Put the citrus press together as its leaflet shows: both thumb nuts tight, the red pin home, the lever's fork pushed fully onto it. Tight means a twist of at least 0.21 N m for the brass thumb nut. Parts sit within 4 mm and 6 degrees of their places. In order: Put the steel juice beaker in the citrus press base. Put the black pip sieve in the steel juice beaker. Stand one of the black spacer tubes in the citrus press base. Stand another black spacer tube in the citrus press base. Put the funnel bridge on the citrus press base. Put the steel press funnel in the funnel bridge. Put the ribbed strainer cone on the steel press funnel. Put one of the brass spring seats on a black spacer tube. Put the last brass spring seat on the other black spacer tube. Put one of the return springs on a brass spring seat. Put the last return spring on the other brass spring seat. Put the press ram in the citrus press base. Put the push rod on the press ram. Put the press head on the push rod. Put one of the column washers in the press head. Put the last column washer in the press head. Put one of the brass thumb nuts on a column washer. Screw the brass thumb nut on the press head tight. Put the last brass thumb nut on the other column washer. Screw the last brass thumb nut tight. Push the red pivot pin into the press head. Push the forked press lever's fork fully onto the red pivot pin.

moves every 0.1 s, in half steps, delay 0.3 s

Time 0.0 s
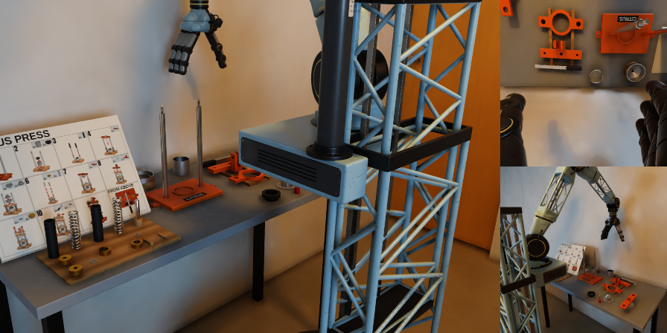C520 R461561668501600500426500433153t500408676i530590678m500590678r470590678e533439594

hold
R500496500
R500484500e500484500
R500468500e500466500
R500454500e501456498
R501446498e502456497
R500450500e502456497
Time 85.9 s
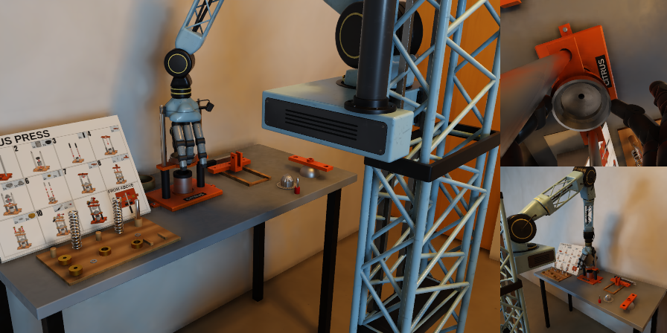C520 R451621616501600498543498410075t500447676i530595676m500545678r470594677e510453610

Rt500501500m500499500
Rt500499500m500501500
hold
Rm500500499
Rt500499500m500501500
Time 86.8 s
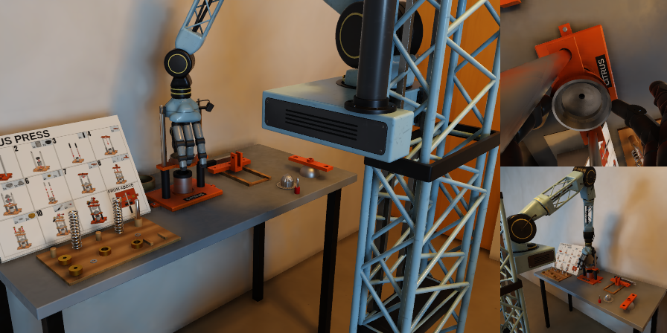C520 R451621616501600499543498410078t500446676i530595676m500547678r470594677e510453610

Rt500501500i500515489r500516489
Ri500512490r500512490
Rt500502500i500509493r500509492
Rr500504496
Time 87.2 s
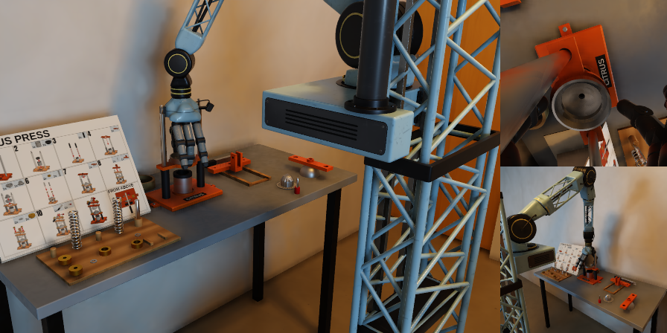C520 R451621616501600499543498410095t500439676i530611668m500557678r470611668e510452610

Rr500503497
R500484500t500502500m500497500r500506495e505488494
R500456500t500506500m500493500e519468487
R500430500t500509500m500490500e535454483
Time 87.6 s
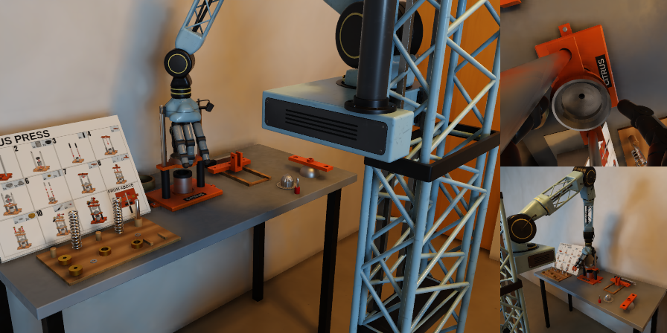C520 R451621616501600499543498410094t500440676i530625657m500558678r470619662e510452610

R502416501t500510500m500489500
R500408500t500509500m500489500
R500402500t500510500m500495500
R501396498t500504500m500495500
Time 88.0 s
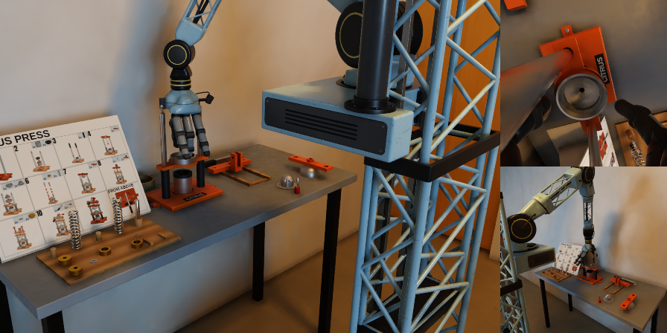C520 R451613616501600499543499410084t500444676i530625657m500552678r470624658e514447607

R503392500t500505500m500496500
R516398505498508499500t500501500m500498500
R541408512498518499500t500505499i500498501m500493499r500498501
R566424521498528499500t500502500i500500499m500499500r500500499
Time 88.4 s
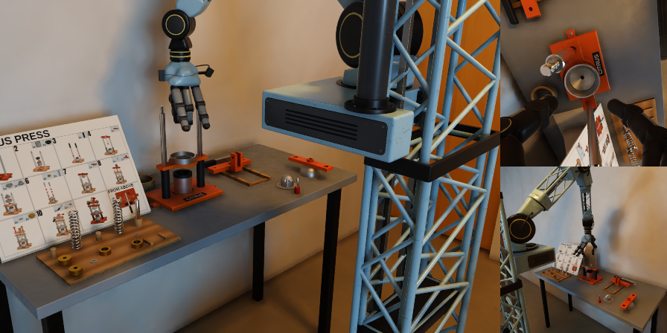C520 R451592616500600499543499410066t500454676i530625657m500543678r470625657e525434601

R583444528497536500500t500503500i500500499m500496500r500500499
R595464532497540500500t500501500i500502498m500502500r500502499
R601476534498542499500
R604486534498544499500i500501500
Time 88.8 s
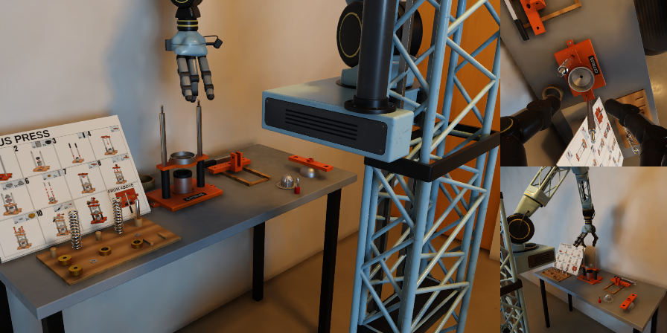C520 R459572619500600499531499405057t500457676i530623659m500538678r470623658e538422592

R604492534498544499500
R604498534498544499500
R604502534498544499500
R603508532498544499500
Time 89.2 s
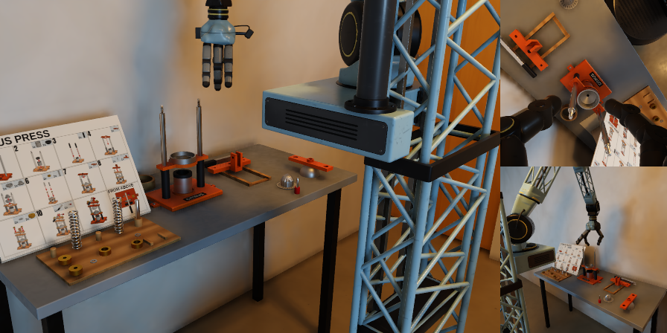C520 R481566625499600498500498400058t500458676i530625656m500539678r470625657e551414584

R603516532498544499500
R601528531498542499500
R595542529500540500500
R586558528501536498500
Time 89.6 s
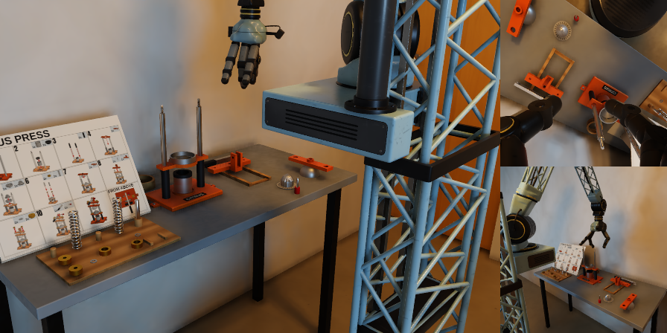C520 R503566632498600497467497405058t500458676i530625657m500539678r470625657e560411580

R574572524501530498500
R558584519501524498500
R542596513501518498500
R524604508501510498500
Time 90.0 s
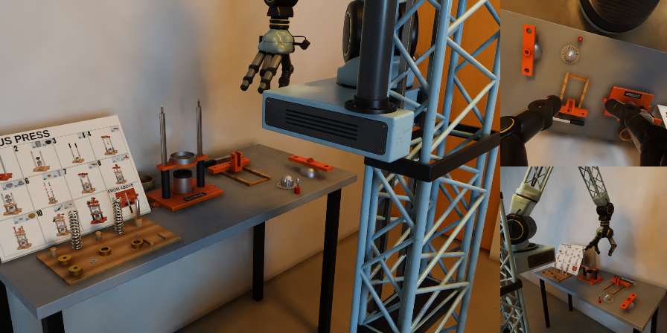C520 R524575639497600497441496420058t500458676i530625657m500540678r470625657e565413584

R510608503500504500500
R502608501
R500608500
R497608500503500500500
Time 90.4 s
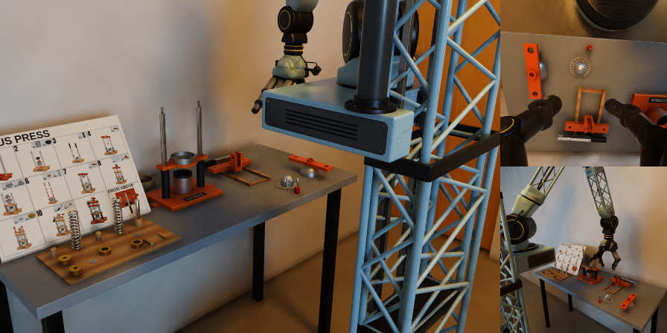C520 R533596642498600497430496429058t500458676i530625657m500540678r470625657e564423600

R497608500
R497596500
R498578499
R498550499
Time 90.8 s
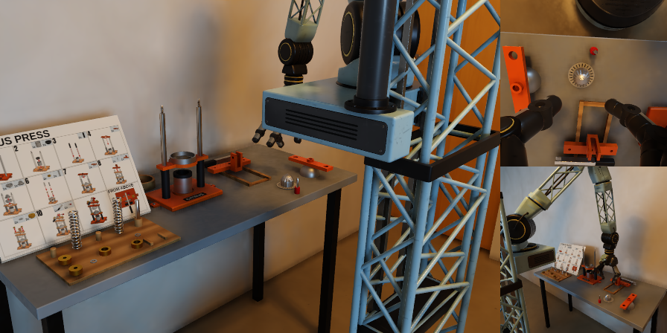C520 R534619642497600497429496429058t500458676i530625657m500540678r470625657e557439616

R498522499
hold
R498500499
hold
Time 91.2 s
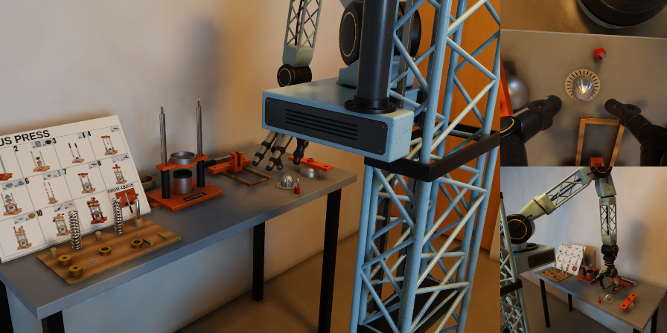C520 R534636642497600497429496429058t500458676i530625657m500540678r470625657e550453626

hold
R500518500
R498536499
R498546499
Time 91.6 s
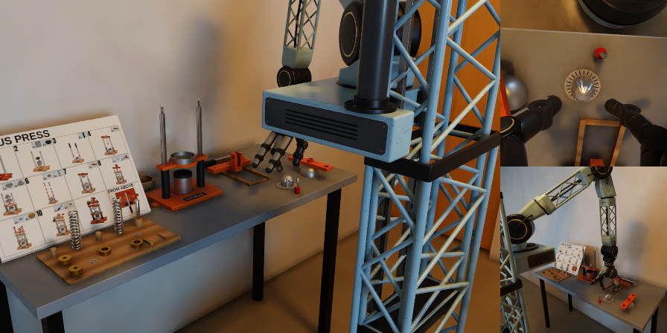C520 R534637642497600498429496429058t500458676i530625657m500540678r470625657e549453626

R500544500
R500536500
R500526500
R500512500
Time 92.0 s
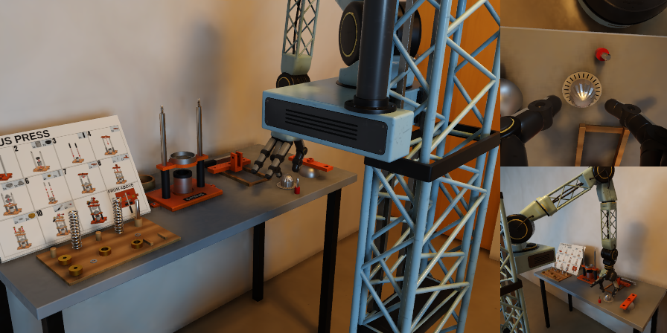C520 R534643641497600497429496429058t500458676i530625657m500540678r470625657e546459629

hold
R500500500
hold
Rt500501500m500498500
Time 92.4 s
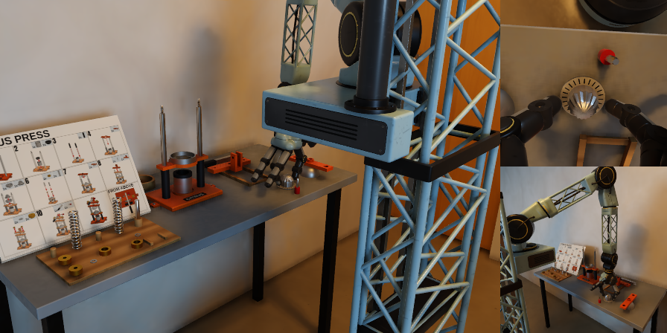C520 R534649641497600497429496429058t500458676i530625657m500540678r470625657e544464632

Rt500505500m500495500
Rt500508500m500492500
Rt500511500m500489500
Rt500502500m500497500
Rt500505499i500498502m500493498r500497502
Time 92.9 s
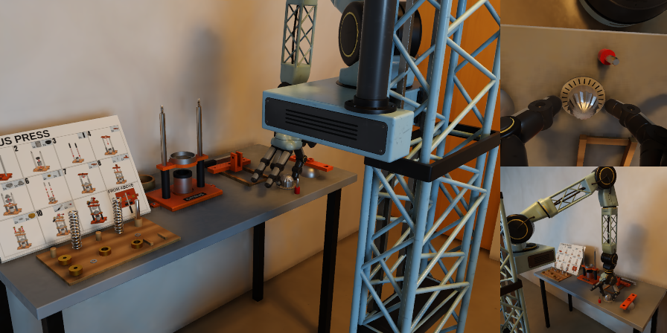C520 R534649641497600498429496429056t500459676i530625657m500538678r470625657e544464632

Rt500501500i500499500m500498500r500499500
Rt500505499i500498501m500493499r500498502
Rt500507499i500495504m500490498r500494505
Rt500508498i500494505m500488497r500492506
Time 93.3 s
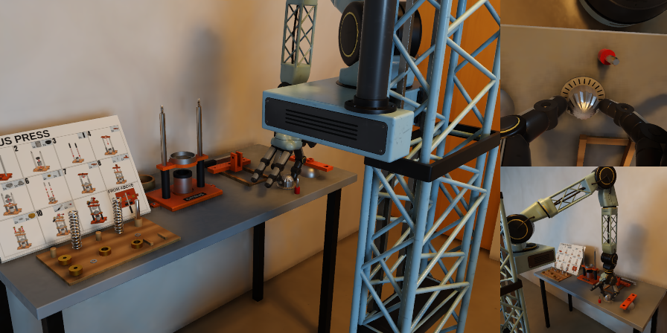C520 R534649641497600498429496429042t500466676i530624657m500531678r470624658e544464632

Rt500508498i500494505r500492506
Rt500508498i500495504m500488497r500492506
Ri500496503r500492505
Ri500496503r500492505
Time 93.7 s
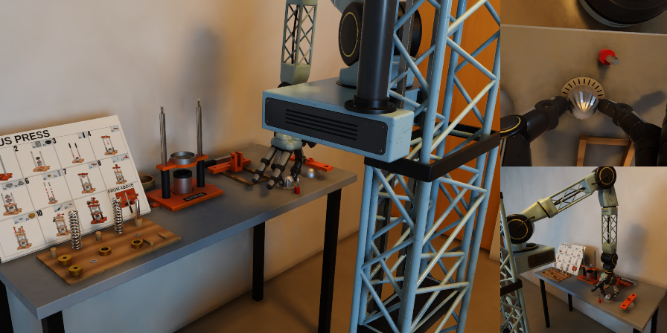C520 R534649641497600498429496429038t500467676i530615665m500529678r470618663e544464632

Rr500492505
R500494500r500492505
R500474500r500492505
R500448500r500492504
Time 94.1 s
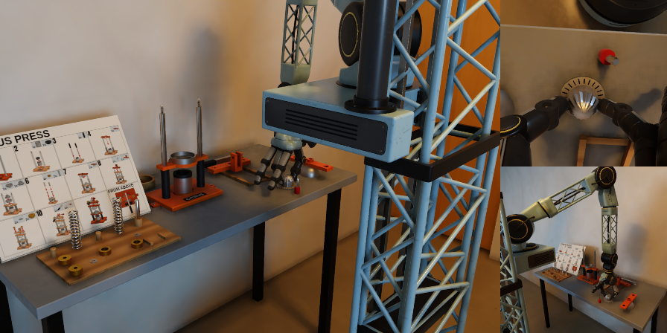C520 R534649641497600498429496429038t500467676i530610669m500528678r470608669e544464632

R500422500
R500404497
R500394500r500497501e539410442
R500392500
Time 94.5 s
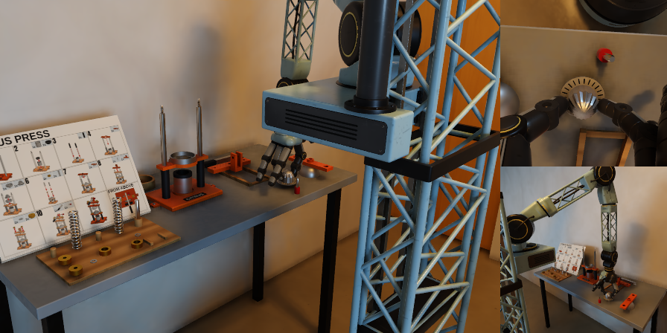C520 R534644642497600498430497429038t500467676i530609670m500528678r470599674e546459630

R500390500
R500390497
R498390499
R500392500
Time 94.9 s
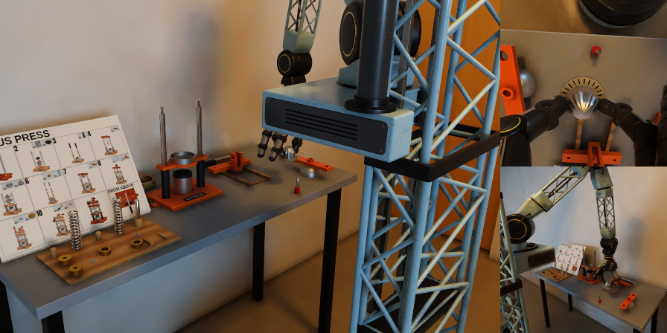C520 R534622642497600498430497429038t500467676i530609670m500528678r470595676e553440617

R500390500
R498390499
R490392497497504500500
R478398496497510500500
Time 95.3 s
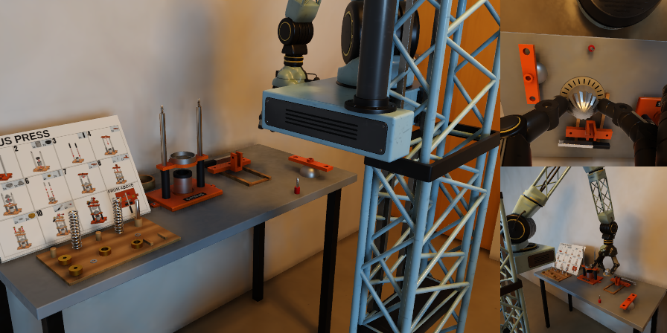C520 R534598641498600498429497429038t500467676i530609670m500528678r470594676e563424601

R452414488498520499500
R425434478498530499500
R404462472499538502500
R398486470499544502500
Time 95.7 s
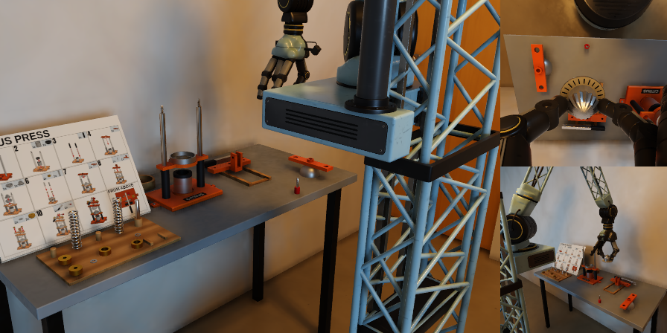C520 R532575641497600498427497432038t500467676i530609670m500528678r470594676e568412583

R395496471499544502500
R392498469499544502500
R393500467499544502500
R395500468499544502500
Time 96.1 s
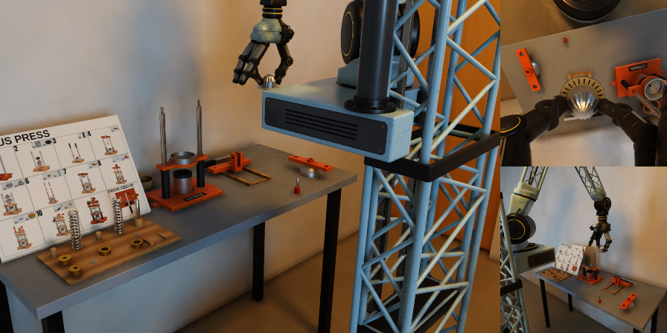C520 R513566635497600499411497454038t500467676i530609670m500528678r470594676e559408574

R396500469499544502500
R395500468500544500500
R396500467500544500500
R396502466500544503500
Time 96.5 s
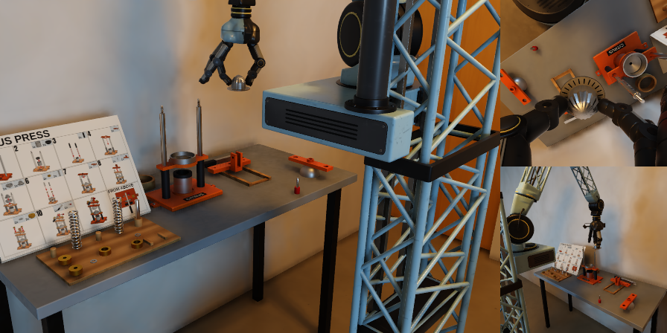C520 R490565629497600499401497486038t500467676i530609670m500528678r470594676e546410574

R399518469500544503500
R408538473499540502500
R431566480500528500500
R455588487502518501500
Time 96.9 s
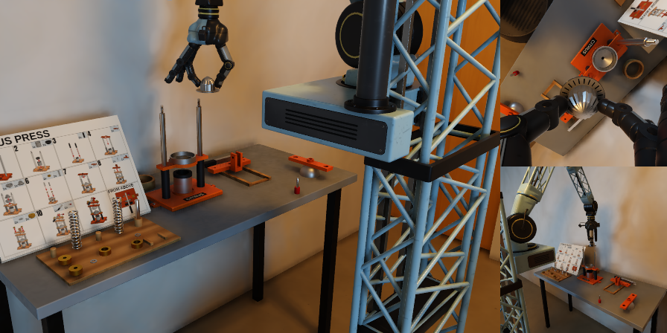C520 R467566622497600501402497519038t500467676i530609670m500528678r470594676e533413572

R480602493
R496608499500502503500
R502608501
R503602502
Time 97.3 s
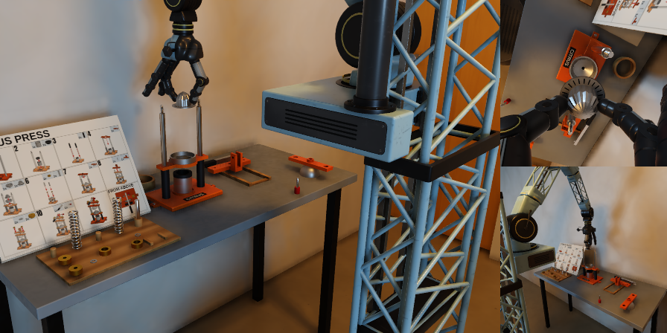C520 R452579618498600501409498541038t500467676i530609670m500528678r470594676e516421575

R503586500
R503566500
R502534501
R502510501
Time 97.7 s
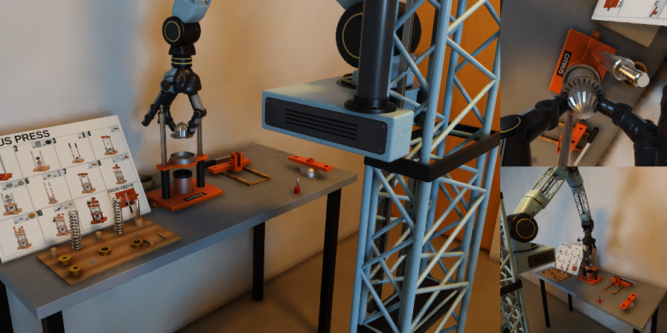C520 R451602617497600501409497542038t500467676i530609670m500528678r470594676e504434584

hold
hold
R500514500
R500528503
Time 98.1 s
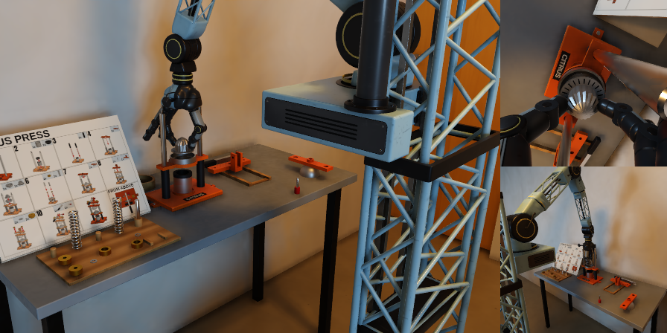C520 R451611617497600501409497542038t500467676i530609670m500528678r470594676e500439588

R500528503
R502518501
R501512498
R500512500
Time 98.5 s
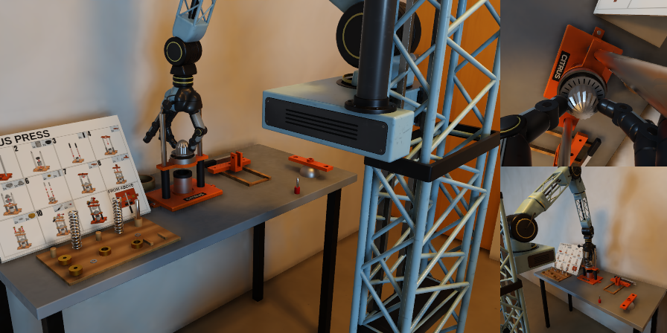C520 R451614618497600501409496542038t500467676i530609670m500528678r470594676e498441589

R500510500
hold
hold
R502500501
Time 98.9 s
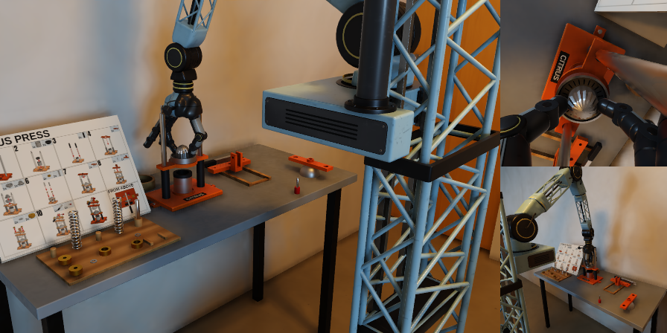C520 R451618618497600501409496542038t500467676i530609670m500528678r470594676e496444590

Rt500506499m500491498
Rt500502499m500497499
Rt500499500m500501500
hold
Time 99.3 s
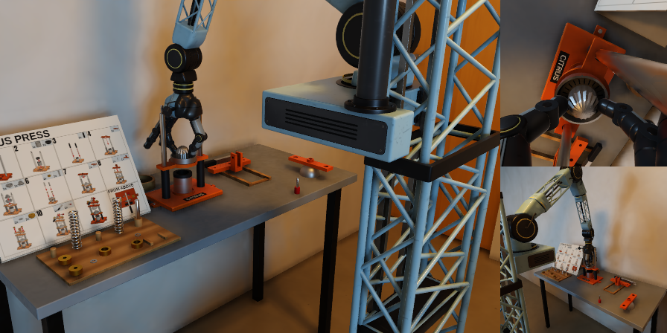C520 R451618618497600501409496542038t500468675i530609670m500529678r470594676e496444590

Rt500498500
Rm500500499
hold
hold
Rt500498500
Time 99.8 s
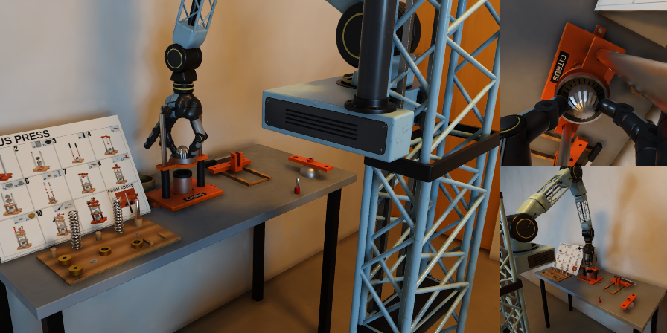C520 R451618618497600501409496542040t500467675i530609670m500531678r470594676e496444590

Rt500497501m500499501
hold
Rt500497501
Rt500497501
R500496500t500497501
